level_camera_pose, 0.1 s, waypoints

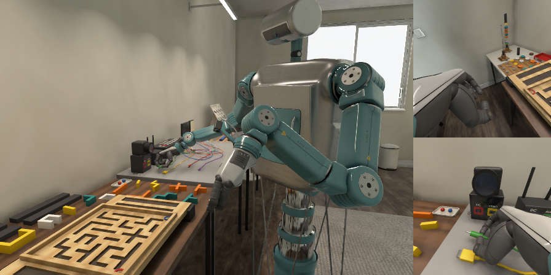R -248 414 1390, -27 78 -57, -90 0 43, 0, tips 18 35 107, 19 55 109, 7 44 65. L 8 246 537, -42 91 8, 19 0 98, 10, tips 17 -29 106, 17 -65 108, 7 -44 74. Base. Camera 436, 0 18 98, 100 0 0
R438603598473578443410500543000t500500500i500500500m500500500 L502562384458591508519500598010t500500500i500500500m500500500 B500500500

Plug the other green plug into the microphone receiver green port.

R438601598473578443410500543000t502522486i504479484m500501497 L502562384458590508518500598010t500499500
